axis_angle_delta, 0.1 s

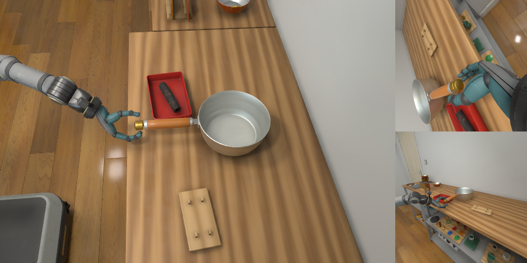R 656 11 75, 100 0 0, 0 -49 -87, 47, tips 13 10 104, 20 69 105, 5 69 105. Base. Camera 731 -594 868, 9 58 -81, 99 -11 4

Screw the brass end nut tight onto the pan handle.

position: 0.0 -0.1 -0.2; rotation: -0.92 -0.34 -0.20 0.6; thumb: 0.0 0.0 0.0; middle: 0.0 0.1 0.0
base: 0.0 0.0 0.0
